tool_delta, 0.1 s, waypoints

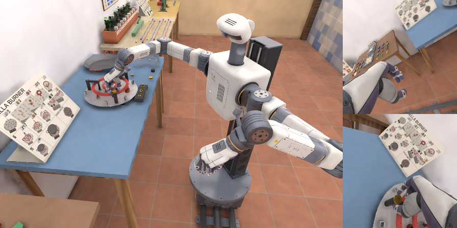R -347 706 1101, 0 100 0, -91 0 -41, 16, tips 13 25 125, 18 67 126, 7 45 70, -10 42 62, -21 41 56. L 123 596 452, 0 100 1, 100 0 5, 25, tips 15 -27 124, 24 -67 126, 7 -67 126, -10 -40 66, -21 -40 60. Base. Camera 819, 0 63 78, 100 1 0

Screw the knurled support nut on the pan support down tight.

R500500500500500500489t487508499i513492499m500500499r500500499l500500500 L501500500500500500499t500500500m500500500r500500500l500500499
